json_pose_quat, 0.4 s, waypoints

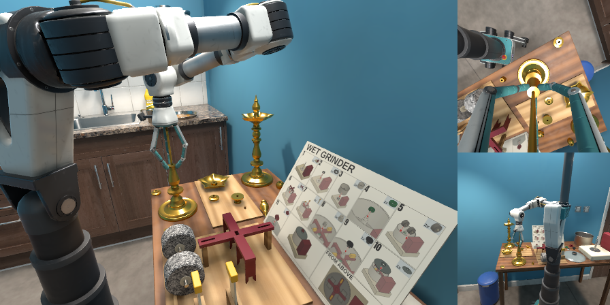R 366 -86 182, 0 0 -100, 94 -35 0, 23, tips 0 -17 199, 14 8 199, -17 10 200. Base. Camera -297 -559 509, 87 34 -35, 34 -94 -5
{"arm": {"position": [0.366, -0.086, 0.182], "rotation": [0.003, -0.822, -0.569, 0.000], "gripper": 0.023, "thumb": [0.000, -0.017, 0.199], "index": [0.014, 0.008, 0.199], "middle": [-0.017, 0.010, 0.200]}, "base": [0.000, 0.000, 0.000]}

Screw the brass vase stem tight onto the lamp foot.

{"arm": {"position": [0.367, -0.085, 0.182], "rotation": [0.003, -0.994, -0.110, 0.000], "gripper": 0.008, "thumb": [0.000, -0.009, 0.197], "index": [0.004, 0.003, 0.195], "middle": [-0.005, -0.001, 0.195]}}
